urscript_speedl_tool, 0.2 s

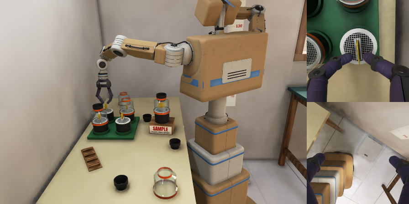R 427 305 1664, -13 96 26, 89 -1 46, 107, tips 0 -62 146, 0 61 147. L -327 513 1314, -1 99 -12, -99 0 13, 17, tips 0 17 145, 0 -17 146. Base. Camera 1431, -2 37 93, 100 4 0

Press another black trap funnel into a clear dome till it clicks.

speedl(in_tool([-0.001, 0.000, -0.001, 0.00, 0.00, 0.00]), a=5) # right
rq_move(38) # right
set_thumb([0.000, 0.000, 0.000]) # right
set_index([0.000, 0.000, 0.000]) # right
speedl(in_tool([-0.004, -0.025, -0.047, -0.07, -0.11, 1.05]), a=5) # left
rq_move(135) # left
set_thumb([0.000, 0.120, 0.005]) # left
set_index([0.000, -0.118, 0.005]) # left
set_base([0.000, 0.000, 0.00])
